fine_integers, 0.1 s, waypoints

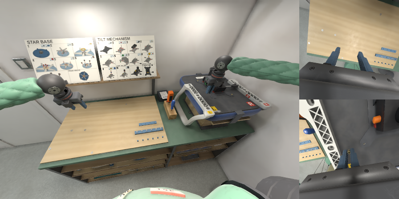R 656 -485 1077, 0 1 -100, 6 -100 -1, 10. L 589 373 1081, 25 2 -97, 7 -100 0, 55. Base. Head -6 43. Camera 142 -9 1527, 72 -7 -69, -10 -100 0
65580,-48535,107733,-31348,-1001,52,980,58942,37326,108108,-31041,-1031,-4032,5486,0,0,0,-999,7494

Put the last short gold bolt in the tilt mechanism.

65591,-54286,105651,-31375,-880,10,0,58911,37145,108118,-31043,-1031,-4035,5486,-1,35,-2,-1068,7473
